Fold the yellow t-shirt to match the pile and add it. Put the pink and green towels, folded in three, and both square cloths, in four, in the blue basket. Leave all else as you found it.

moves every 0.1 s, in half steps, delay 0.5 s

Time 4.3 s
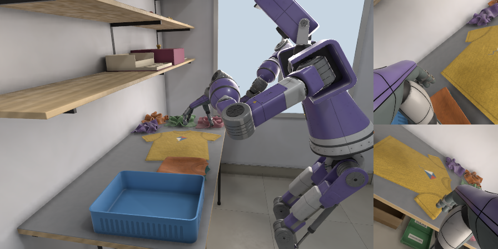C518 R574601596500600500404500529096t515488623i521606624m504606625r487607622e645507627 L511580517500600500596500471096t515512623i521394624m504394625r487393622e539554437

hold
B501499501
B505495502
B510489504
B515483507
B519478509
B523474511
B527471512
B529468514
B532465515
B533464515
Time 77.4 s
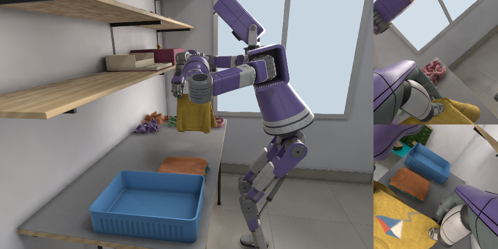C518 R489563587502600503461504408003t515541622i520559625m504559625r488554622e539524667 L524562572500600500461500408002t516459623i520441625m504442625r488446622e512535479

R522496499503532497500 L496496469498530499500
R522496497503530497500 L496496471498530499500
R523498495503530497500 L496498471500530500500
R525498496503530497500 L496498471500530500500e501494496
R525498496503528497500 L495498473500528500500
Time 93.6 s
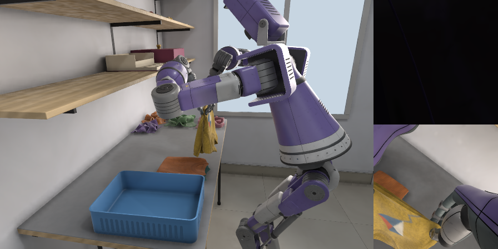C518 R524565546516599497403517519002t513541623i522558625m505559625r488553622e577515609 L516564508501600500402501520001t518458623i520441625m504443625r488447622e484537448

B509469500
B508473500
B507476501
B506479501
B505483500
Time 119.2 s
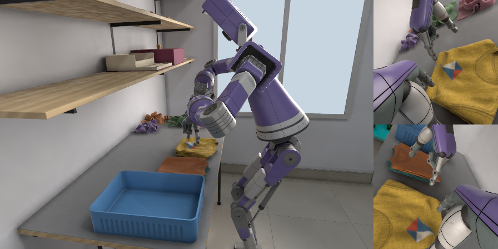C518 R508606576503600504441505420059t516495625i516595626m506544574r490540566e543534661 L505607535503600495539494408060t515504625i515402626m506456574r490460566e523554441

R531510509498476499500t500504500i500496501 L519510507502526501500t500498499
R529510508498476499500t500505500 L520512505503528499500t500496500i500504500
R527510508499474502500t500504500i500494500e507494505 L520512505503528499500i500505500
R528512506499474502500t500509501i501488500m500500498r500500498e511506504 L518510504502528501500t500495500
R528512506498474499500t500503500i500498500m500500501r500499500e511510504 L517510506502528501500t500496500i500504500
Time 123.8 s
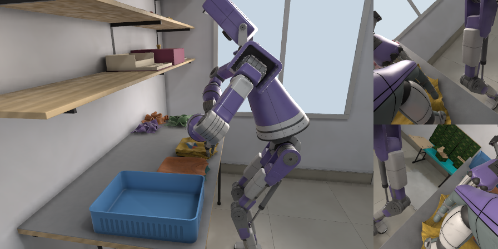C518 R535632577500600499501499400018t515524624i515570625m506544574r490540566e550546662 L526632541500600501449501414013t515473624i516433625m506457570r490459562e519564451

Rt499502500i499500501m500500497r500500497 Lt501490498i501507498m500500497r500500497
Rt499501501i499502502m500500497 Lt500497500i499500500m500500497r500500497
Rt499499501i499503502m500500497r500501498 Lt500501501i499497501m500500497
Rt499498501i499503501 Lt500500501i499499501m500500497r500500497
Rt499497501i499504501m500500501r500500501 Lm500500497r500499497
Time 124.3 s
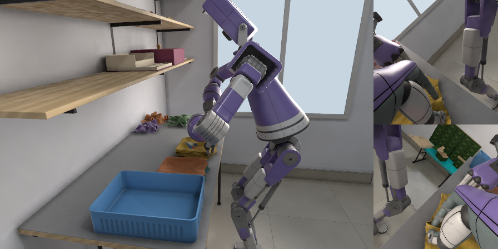C518 R535633577500600499501499400000t517537621i517554622m506544569r490540561e550546662 L526632541500600501449501414006t515469623i516439624m507457572r490460564e519564451

Rt499495502i499505502m500500509r500499508 Lt500498500i500502500m500499498r500499498
Rt499494503i499506502m500500506r500499506 Lt501492498i501508498m500499498r500499499
Rt499498501i500501500m499500506r500500505 Lt501491498m500499498r500499499
Rt499505499i501493498m499500500r500501500 Lt501494499i501505499m500499498r500499498
Rt500508498i502488497m500500497r500500497 Lt500494499
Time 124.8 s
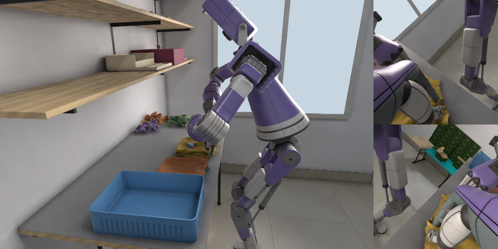C518 R535632577500600499501499400000t516537622i516556624m507544565r490541558e550546662 L526633541501600501449501414000t515464623i516441624m507457567r490459560e519564451

Rt500512496i502486495r500500497 Lt501489496i502509497
Rt501512496i502489496m500500497r500500497 Lt501488495i502510496m500500499
Rm500500497r500500497 Lt501487496i501511496r500499499
Rt500512496m500500497 Lt501488496i501511496
Rm500500497r500501497
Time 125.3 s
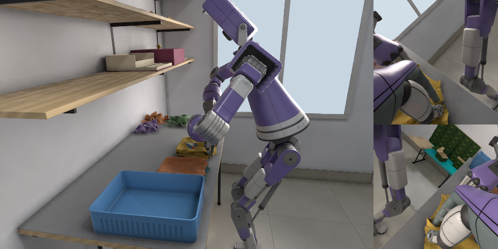C518 R535632577500600499501499400000t516537623i516557624m506543572r490541564e550546662 L526633541501600501449501414000t516462623i517445624m507455564r490458557e519564451

Rt500513496i501490496m500500497 Lt501487495i502512495
Rm500500497r500501498
Ri502489496m500501498r500501498
Rm500501498
Ri502488495r499501499
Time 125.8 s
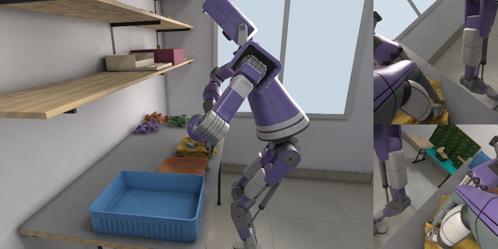C518 R535632577500600499501499400000t517538623i517554624m506544567r490540559e551546662 L526633541501600501449501414000t516461623i516445624m507455563r490457556e519564451

Rt501514495
Rt500514495
hold
hold
hold
hold
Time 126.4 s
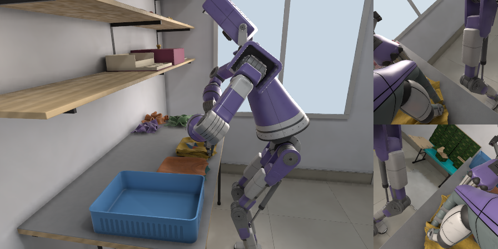C518 R535632577500600499501499400000t516539623i516554624m506545563r489543556e551546662 L526633541501600501449501414000t516461623i516445624m507455563r490457556e519564451

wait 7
R499498497 L499494502500498500500e494494500
R496488494 L499486504500496500500
R493480495500502500500 L498478506499494502500
R493476495 L496474505499494502500
R492474497500502500500 L496472505500494500500
R492472499500504500500 L495474502498494499500
R489470500500506500500 L492470504498490499500
R487468502500508500500 L488468504500486500500
R482466504501510498500e500478506 L484466503500486500500
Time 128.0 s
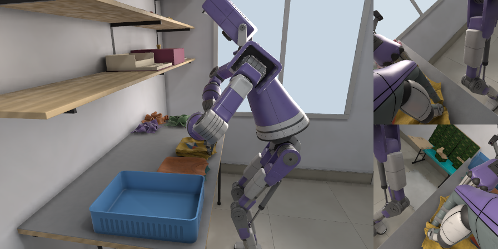C518 R534629576500600499500499400000t516539623i516554624m506545563r489543556e550545662 L526629542500600501452501412000t515460623i516445624m507455563r490457556e518563451

R477464505501510498500 L480464503500486500500
R473464505500510500500 L476462506500486500500
R470462506500510500500 L471460509500486500500
R468460508500510500500 L469458508500486500500
R462456510500510500500 L463456508500486500500
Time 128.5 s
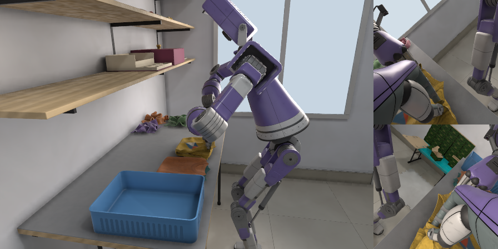C518 R531621576500600499495499400000t516539623i516554624m506545563r489543556e551541664 L523621543500600500460500408000t515460623i516445624m507455563r490457556e517560449

R460454511500512500500 L461454509500486500500
R462458512500510500500 L461456507500488500500
R476474506500506500500 L477472505500492500500
R490490503
hold
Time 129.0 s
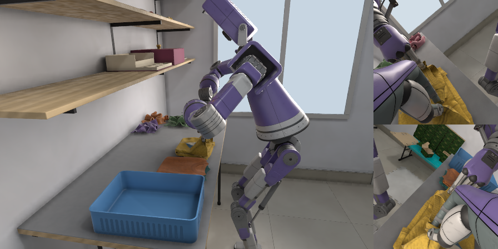C518 R523611578500600499486499401000t516539623i516554624m506545563r489543556e552535666 L516610545500600500472500404000t515460623i516445624m507455563r490457556e515556449

hold
hold
hold
hold
R479480505497508501500 L479480505503494499500
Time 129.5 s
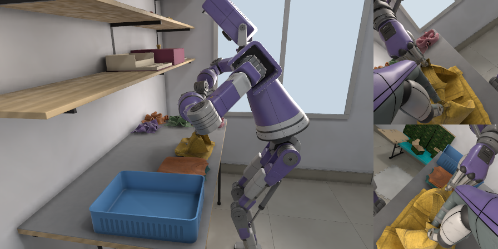C518 R517604580500600499480500402000t516539623i516554624m506545563r489543556e552532666 L510603546500600500479500402000t515460623i516445624m507455563r490457556e512554450

R458458510497516501500 L457460508504488499500
R448450513496520501500e501474503 L445452510504486499500
R450456510495518502500e499478502 L450458510504486499500
R450460510497518503500e497482501 L452462510504486499500
R449464512497520503500e496486499 L450464510504486499500
R451470512495520502500 L448472509504486499500
R451476512495518502500 L450478510506486500500
R451484512497518503500 L452484510506486500500
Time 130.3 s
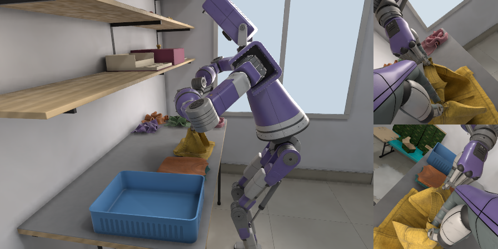C518 R509596582499600497469497405000t516539623i516554624m506545563r489543556e552528667 L501595548500600503487503401000t515460623i516445624m507455563r490457556e510551451

R451490512497518503500 L450488510504486499500
R449496512495516502500 L449496512506486500500
R448502513494512504500 L449502512508488503500e490500509
R448506513494510506500e489502496 L450506510508490503500
R451508512494510506500 L450508510508492503500
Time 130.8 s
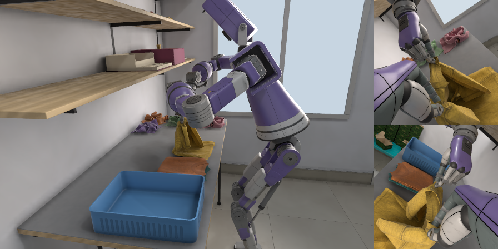C518 R495587584496600493453492412000t516539623i516554624m506545563r489543556e551525666 L488587550500600508500508400000t515460623i516445624m507455563r490457556e507549453

R449508512494510506500 L450510510508492501500
R448514513494512504500 L450514510508490501500
R448514513494512504500 L450514510508490503500
R451516512494510506500 L450516510508490503500
R453516513495510507500 L452518510508490501500
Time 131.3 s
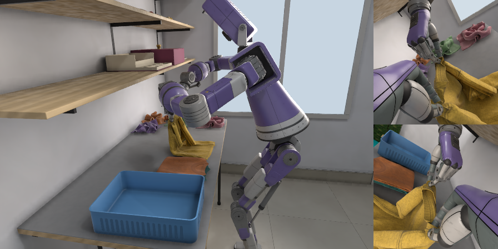C518 R481587587492599489443486419000t516539623i516554624m506545563r489543556e548526665 L474587553498599513511513401000t515460623i516445624m507455563r490457556e504549456

R453518513494510504500 L452518510508490503500
R451518512494510506500 L454518509508490503500
R453522513494510506500e481514487 L454520509508490503500
R455524512495510507500 L454524509508492503500
R455528512496508505500 L454528509508492503500
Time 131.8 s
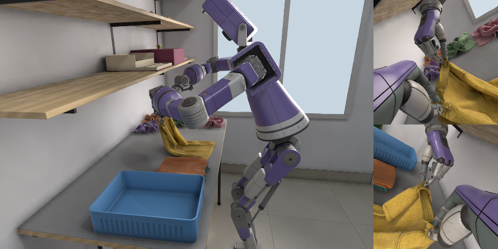C518 R468591590486598484436479426000t516539623i516554624m506545563r489543556e543530662 L461591556496598520519521404000t514460623i516445624m507455563r490457556e503553461

R456534510496506505500 L455534507508494503500
R454540511496506505500 L455542507506494502500
R454546509495508507500 L457546508506494502500
R456548510495508507500 L456546510506494502500
R461548509496506505500 L461548507506494502500
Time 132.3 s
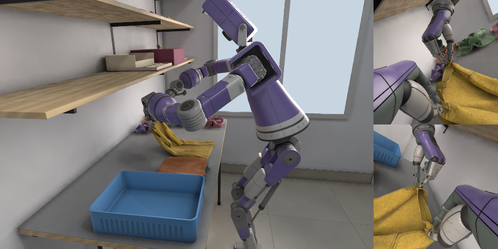C518 R455596593480596481431473433000t516539623i516554624m506545563r489543556e538535658 L448596559493596526526527407000t514460623i516445624m507455563r490457556e502558467

R462548510496506505500 L464550506507494505500
R465546509496508505500 L466546507507494505500
R469544508495508507500 L468544506506494502500
R475538506498506506500 L473538505504494501500
R479536505499504504500 L477536505503496503500
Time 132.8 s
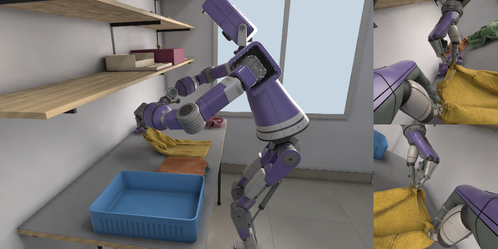C518 R443608596475594478429467438000t516539623i516554624m506545563r489543556e534548651 L436608562490594531530533411000t514460623i516445624m507455563r490457556e501564477

R479534505499504504500 L479534505503496503500
R481534506499504504500 L482532504
R482530504499504504500 L482530502502498501500
R483530505499504504500 L482530502504498501500
R486528503499504504500 L486530503503496503500
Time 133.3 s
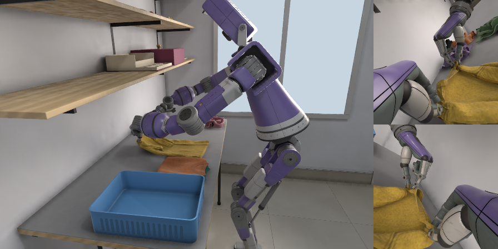C518 R435618597470593477427462443000t516540623i516554624m506545563r489543556e533559643 L429618563487593536534538414000t514460623i516445624m507455563r490457556e501568486

R490528503499504502500 L490526505
R496516501 L495516502502498501500
hold
R499500502
hold
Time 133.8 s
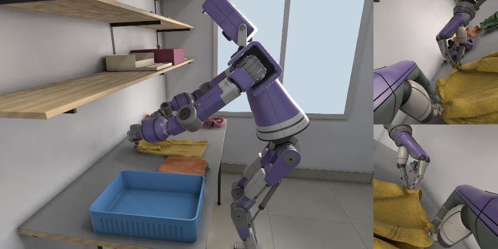C518 R430628599466591476426459446000t516540623i516554624m506545563r489543556e530568631 L423628564485591539535542416000t514460623i516445624m507455563r490457556e500569501

hold
hold
R500498500t501512495i502488495 Li502511496
Rt500507498i501494498m500500502r501499503 L500498500t502494498i501506498m500500502r500502503
R499498502t500496500i500504500m500499507r501497506 L500496500t501505501i499496501m500501504r500503506
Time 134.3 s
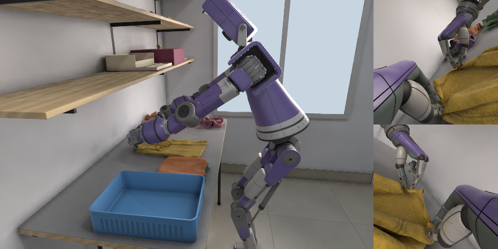C518 R429630599466591476426458448000t516540623i516555624m506545563r489543556e529569629 L422630565484590539536543417000t514460623i516445624m507455563r490457556e499568504

R499498502t499493501i499507501m500498509r500499506 Lt501508501i499494501m499501510r500501506
R500496500t499486501i498513501m500499509r500499506 Lt501515501i499487501r500502507
Rt500486501i499512501r500500505 L500498500t500513501i499488501r500501505
Rt500491501 Li499492500m500500502
Ri500503500 Lt500503500m500500501
Lt500501500m500500501
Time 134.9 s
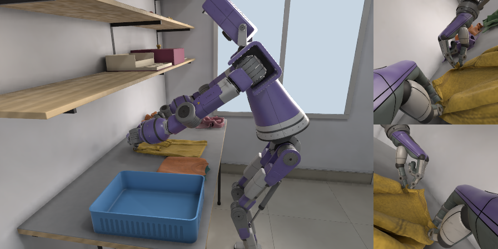C518 R429630599466591476426458447000t515537623i516558624m507543569r490540561e529569629 L422630565483590539536543417000t515463623i516442625m507456568r490459561e499568504

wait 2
R500498500t500497500i500502500 L501498498t500503500i500498500
R502484501t501496500 L501484496t500504500
R506468502i500502500e509480533 L502468494t500504500i500497500
R510460501t500496500i500503500e510474542 L506460494t500503500i500497500
R514458503497500501500t500498500e512472543 L510458491t500503500i500497500e503498444
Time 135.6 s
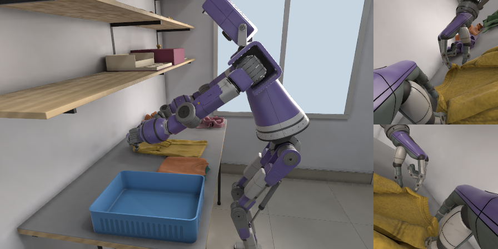C518 R429629599466591476426458448016t515525625i515569625m507543574r490540566e530568630 L422630565484590539536543417017t515475624i515430625m506456574r490460566e500568503

R516460504t500496500i500505500e514472543 L512460490t500504500i500496500e501494443
R518458504500500500500t500498500i500503500e512466543 L513458488
R520460503504498495500t500498500i500503500 L517458487494502498500
R522458504505498491500t500498500 L517458487491502497500
R526458505506498489500t500499500 L521458484489500494500
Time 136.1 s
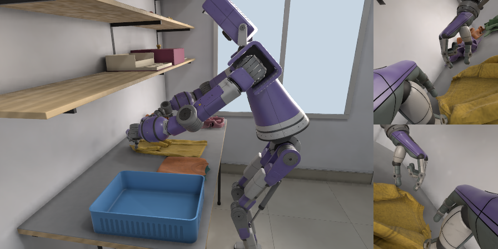C518 R431622599465591476426458448023t515520624i515573625m507543574r490540566e532564638 L423622563483591539536542417024t515480624i515426625m506456574r490460566e501569493

R531458507508498488500t500499500 L526460482487500493500t500501500i500499500
R537458509508498488500 L529458478487500495500
R541460510507500487500t500499500i500501500 L533458478487500493500
R545462512507500487500 L537458475489500494500
R548460513506498489500e522438529 L539460474489500494500t500501500
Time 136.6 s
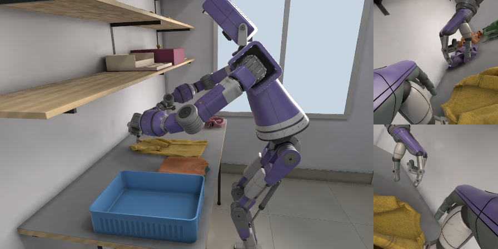C518 R436611601470593479425463446028t515517624i515577625m507543574r490540566e533550649 L428611560486593534537537415028t515483624i515423625m506456574r490460566e500564480

R555458513506498489500e528444529 L542460471487500493500
R557460514508498488500t500499500i500501500 L548460468487502493500i500499500
R560460515508498488500 L551458465487502495500
R564458517507498487500 L553460464487500495500t500501500
R570460519507498487500 L556460463487500493500
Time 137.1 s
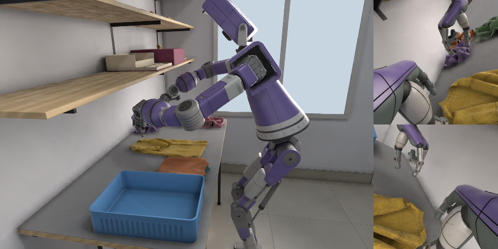C518 R448600604479597485422474443029t515516624i515578625m507543574r490540566e537532658 L437600553490597523538525411029t515484624i515423625m506456574r490460566e501556467

R574460520508498488500t500499500 L561458460487500493500i500499500
R575462521508498488500 L564460457489502494500
R577462521508498490500i500501500 L565462455489502494500t500501500e527462454
R584460521506498489500 L567460454487500493500
R582462521507498487500 L567462456487500493500
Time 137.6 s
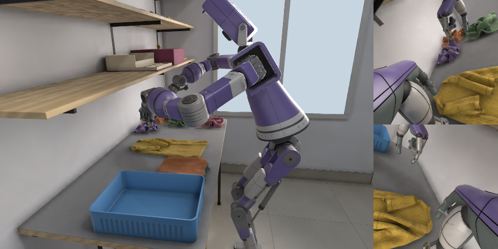C518 R465590609489599492421486440030t515515624i515578625m507543574r490540566e549522666 L451590543494599511539513409031t515485624i515422625m506456574r490460566e505548455

R552478514 L544476473
R520492505
L498502499
hold
L496504505t500499500
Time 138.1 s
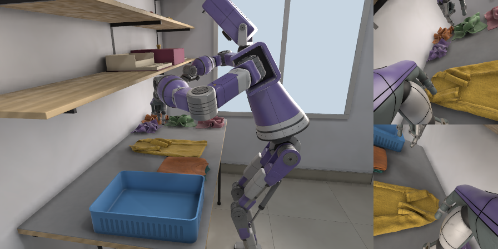C518 R487579615498600499421498439031t515515624i515579625m507543574r490540566e567519671 L469579531499600501540501408032t515486624i515421625m506456574r490460566e512539443

L482524534500506500500t500495500i500505500m500500499
L464546566500512500500t500498500i500502500m500501500
L457558580498516499500t500496500i500503500m500501500
L457558578500516500500t501491499i501508499m500500498r500499498
L462556571500516500500t500499500i500501500m500499500r500500501
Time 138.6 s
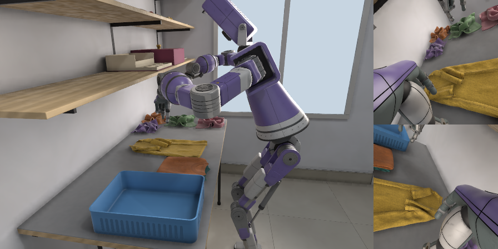C518 R489578616500600499421499438031t515515624i515579625m507543574r490540566e569519672 L471578530500600500539500408032t515486624i515421625m506456574r490460566e513538442

L466554566501516503500t500495500i500506500m500499499r500500499
L469552557501516503500t500502501i500498501m500500502r500500501
L472552549499514502500t500496500i500504500m500500501e479518558
L476554543500516500500t500501500i500499500r500500501
L482550534502516501500t500499500i499502500
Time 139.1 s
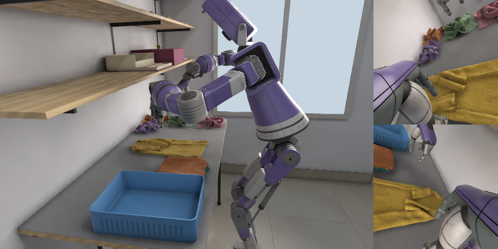C518 R489578616500600500421499438031t515515624i515579625m507543574r490540566e569519672 L460592548501600499527499404020t515478624i516428625m506457573r490460565e501548461

L490550522502514501500t500496499i500504499
L493550513499514502500t500499500i500501500
L496550505
L499552502
L500552500
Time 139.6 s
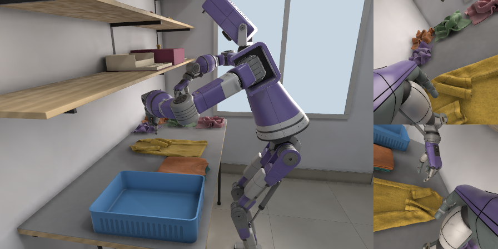C518 R489579616500600500421499438031t515515624i515579625m507543574r490540566e569519672 L454606561501600500512500401020t515477624i515429625m506456574r490460566e496554477

L500550500
L500542500
L500532500
L500524500
L500516500
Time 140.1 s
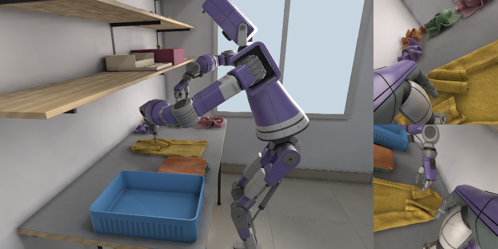C518 R489578616500600499421499438031t515515624i515579625m507543574r490540566e569519672 L453620563500600499506499400018t515476624i516430625m506456574r490460566e497560482

L500512500
L500510500
L500508500
hold
L500502500
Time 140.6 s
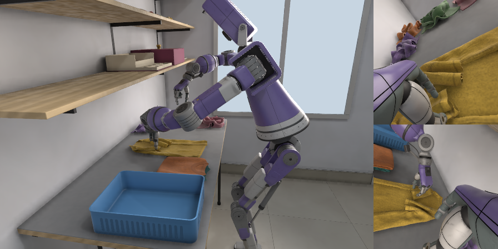C518 R489578616500600499421499438031t515515624i515579625m507543574r490540566e569519672 L453628563500600499506499400018t515476624i516430625m506456574r490460566e498564485

Lt500498500i500502500
Lt500497500i500503500
Lt501491498i501510498m500500498r500500498
Lt501484496i501516496m500500497r500500497
Lt501484496i502515496m500500497
Li501510497m500500497r500500497
Lt501494498i501506498m500500497r500500497
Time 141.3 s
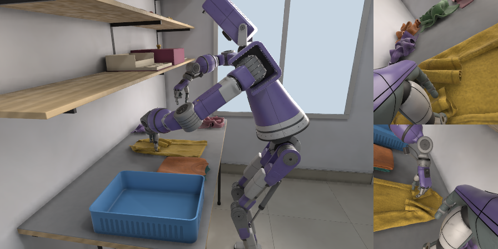C518 R489578616500600499421499438031t515515624i515579625m507543574r490540566e569519672 L453630563500600499506499400017t515475624i516430625m506456574r490460566e499564486

Lt500494498m500500497
Li501507498m500500497r500500497
Lt500493498m500500497
Li501508498m500500497r500499497
Lt500492498m500500497
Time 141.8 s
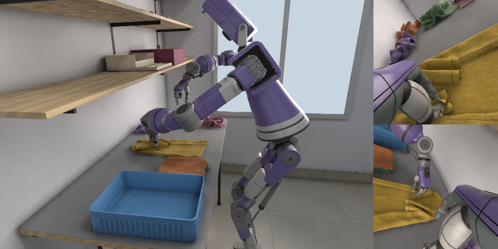C518 R489578616500600499421499438031t515515624i515579625m507543574r490540566e569519672 L453630563500600499506499400000t516460621i517445622m506456570r490460563e499564486

Lt500491498i501509497r500499498
Lm500499498r500499499
Lt501490497i502510496r500499499
Li502511496r500499499
Lt501490496r500499499
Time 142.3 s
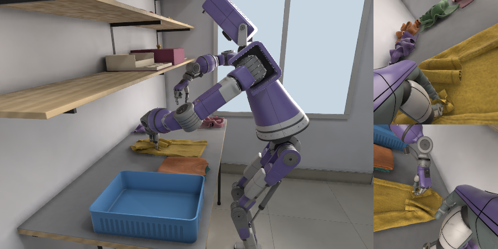C518 R489578616500600499421499438031t515515624i515579625m507543574r490540566e569519672 L453630563500600499506499400000t516460621i517446623m506456565r490459558e499564486

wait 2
L500490500t501489496
L499480497
L495474496e493484489
L496474494503500499500e491484490
L494474494i502512495
L494476492
L491472490500496500500
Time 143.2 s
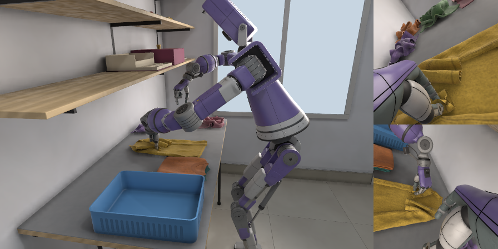C518 R489579616500600499421499438031t515515624i515579625m507543574r490540566e569519672 L453629563500600499506499400000t516460622i517446624m506455563r490457556e498564485

L486470486500492500500
L483472481500488500500
L481474476500488500500
L477472470500488500500
L474470467500488500500
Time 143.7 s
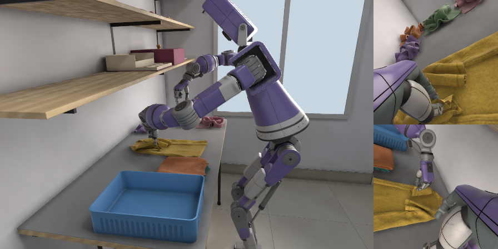C518 R489579616500600499421499438031t515515624i515579625m507543574r490540566e569519672 L451622561500600500506500400000t516460622i517446624m506455563r490457556e497560482

L470468464500488500500
L470470464500490500500
L481482476
L494494492500498500500
hold
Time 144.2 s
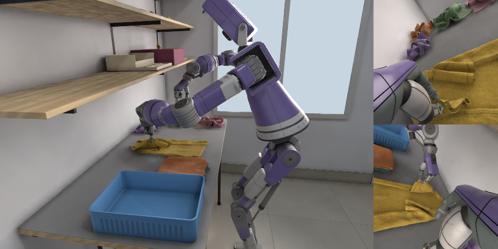C518 R489579616500600499421499438031t515515624i515579625m507543574r490540566e569519672 L446614555500600500516500401000t516460622i517446624m506455563r490457556e497556476

hold
hold
hold
hold
hold
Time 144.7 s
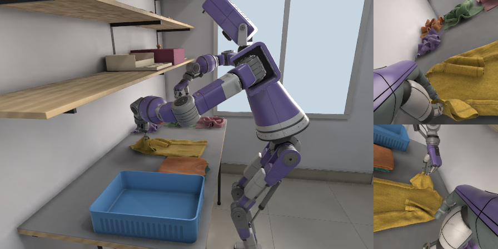C518 R489579616500600499421499438031t515515624i515579625m507543574r490540566e569519672 L441609549500600501522501403000t516460622i517446624m506455563r490457556e497554474

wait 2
R477520464500496500500t500503500i500498500e449488488 L494502492500498500500
R454540426500492500500t500508499i500493499m500500499r500500499e406492477 L489504483502496501500
R443548410500490500500t500501500i500499500m499500500r500499500e391502467 L486506480
R446548413500490500500t500505500i500495500m500500499r500500499e396512459 L486506480504496499500
R454546422500490500500t500500501i500499501m500500501r500500501e409514457 L490504481504496501500
R457548425499490502500t500504500i500496500m500501500r500501500e417520453 L492504482504496501500
R460548433499490502500t500501500i500499500m500500501r500500501 L491506484
R461546437499490502500t500505499i500496499r500500499 L488502485502496501500
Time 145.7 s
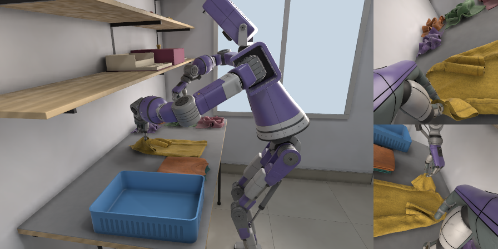C518 R483584606500600500424500435025t515519624i515575625m506543574r490540566e553518667 L440610547500600501524501403000t516460622i517446624m506455563r490457556e497555472

R466546447500490500500t501509498i501491498m500500498r500500498 L490504486504496501500
R471546456500490500500t500502500i500497500m500501500r500500501 L492504487504496501500
R477544462499490502500t500502500i500499500m500501500r500500501 L493502489502496501500
R482546468501490503500t499498501i499503501m500500502 L494502492502496501500
R488544481500490500500i500501500 L498502493504496501500
